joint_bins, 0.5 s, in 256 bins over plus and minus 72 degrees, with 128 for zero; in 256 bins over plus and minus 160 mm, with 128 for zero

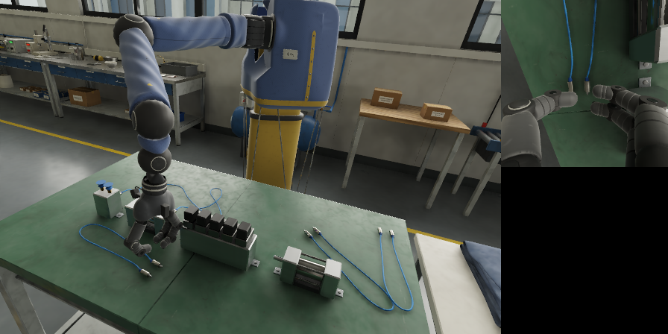R joints 87 53 -109 74 -66 -2 -24, 857 -586 916, 9 -8 -99, -72 69 -12, 21, tips 0 -23 159, 15 21 160, -15 21 160. Torso joints 854. Base. Camera 1444 -451 1473, -87 17 -46, 15 99 8

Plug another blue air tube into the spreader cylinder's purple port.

123 128 127 126 134 128 119 35 128 128 128 128 128 128 128 128 128 128 128 128 128
